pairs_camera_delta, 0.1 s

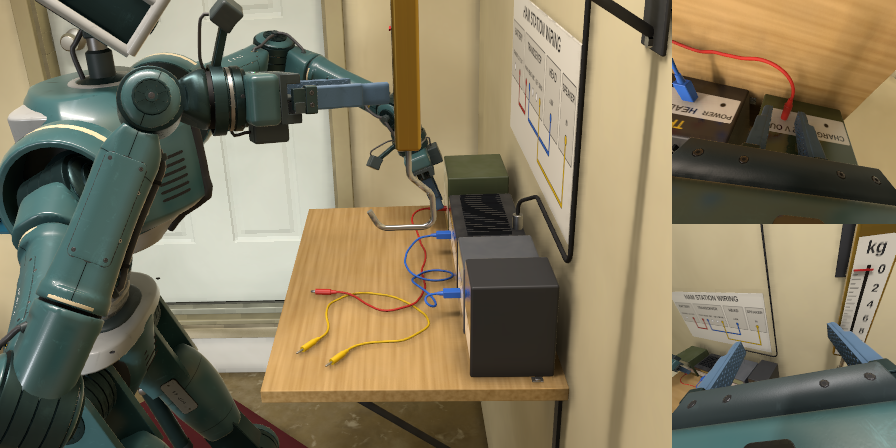R 21 -137 773, 96 -11 27, 29 21 -93, 110. L 206 -49 1537, 42 84 35, 7 -41 91, 31. Base. Camera 655, -6 -91 -40

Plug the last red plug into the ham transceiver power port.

R: position x=+0 y=+0 z=+0 | L: position x=-22 y=-13 z=-26 rotation rx=-0.8 ry=-11.6 rz=-5.1 | base forward=+0 left=+0 turn_left=+0.0
